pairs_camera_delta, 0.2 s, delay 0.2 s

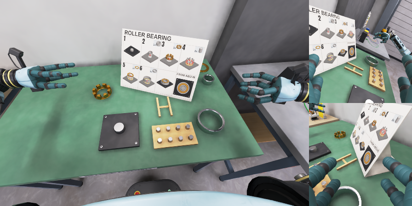R 331 -62 453, -83 -20 52, 51 -66 55, 65, tips 19 -41 132, 19 39 133, -19 39 133, -19 -39 133. L -309 -101 435, 97 -15 20, 24 47 -85, 112, tips 19 66 131, 19 -66 131, -19 -66 131, -19 66 131. Base. Camera 539, 0 -60 -80

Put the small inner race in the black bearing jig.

R: position x=-2 y=-49 z=+97 rotation rx=-11.1 ry=+16.2 rz=-2.2 grip=+13 thumb thumb_x=+0 thumb_y=-6 thumb_z=-1 index index_x=+0 index_y=+8 index_z=-1 middle middle_x=+0 middle_y=+8 middle_z=-1 ring ring_x=+0 ring_y=-8 ring_z=-1 | L: position x=+0 y=+0 z=+0 rotation rx=+0.1 ry=+0.0 rz=+0.1 | base forward=+0 left=+0 turn_left=+0.0
